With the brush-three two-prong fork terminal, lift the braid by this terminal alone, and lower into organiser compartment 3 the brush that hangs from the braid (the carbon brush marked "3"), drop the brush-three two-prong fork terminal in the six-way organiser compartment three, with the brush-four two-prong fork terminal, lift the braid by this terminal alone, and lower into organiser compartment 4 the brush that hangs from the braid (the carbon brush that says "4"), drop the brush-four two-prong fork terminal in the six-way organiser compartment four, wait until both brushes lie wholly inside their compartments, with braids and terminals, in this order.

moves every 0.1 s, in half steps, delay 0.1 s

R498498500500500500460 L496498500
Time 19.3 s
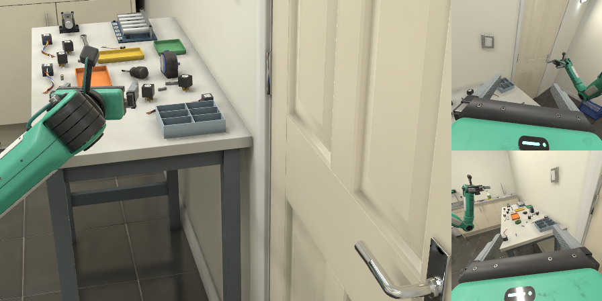C525 R443617567503512599600499497110e367664506 L371591695582507444444498417110e280668714

R501502512496502500460
R509508529490504503460
R520518558478510504460
R531528589469514507460 L498500500
R537532607461516508466
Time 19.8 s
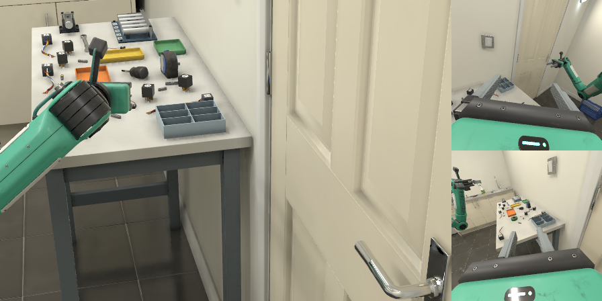C525 R448621579508526596600502491024e373661504 L370591695582507444444498417110e280668714

R539534609459518510500
R541536608459518508500e601440490
R541536606459518508500e616436510
R538534601461516508500e620436530
R538534595462514506500e616446555
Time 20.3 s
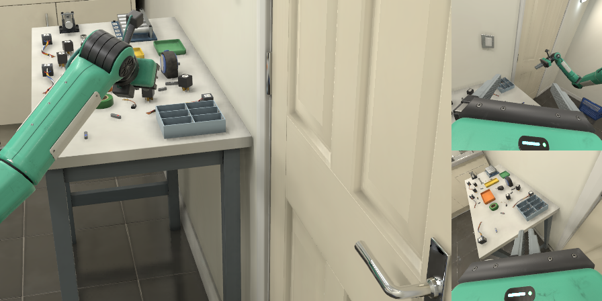C525 R460631608517561578597505476009e400645504 L371592695582507444444498417110e280668714

R540536594460510506500e611462585
R540538594460506506500e600478613
R539538592462504506500
R539540591462500506500
R537538587464496506500
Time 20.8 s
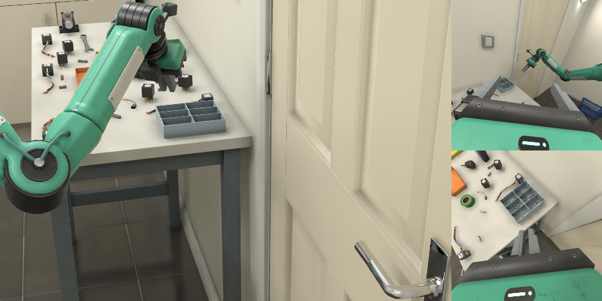C525 R470642634515585551596501471009e424638532 L371592695582507444444498417110e280668714

R537540585464494504500
R536542581464490504500
R538544579466484505500
R538544575468480505500
R537546569468478505500
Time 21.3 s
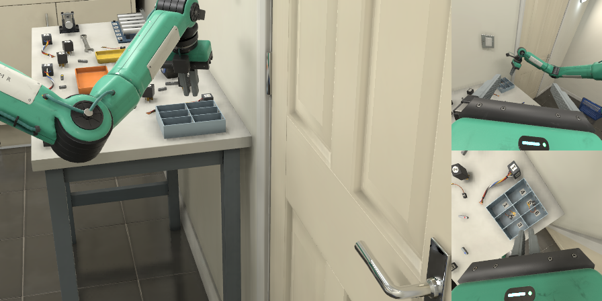C525 R481655656505597523599499483009e434630565 L370592695582507444444498417110e280668714

R532538555474480505500
R520526538482484502500
R510512521490490501500
R505504508
R502500502
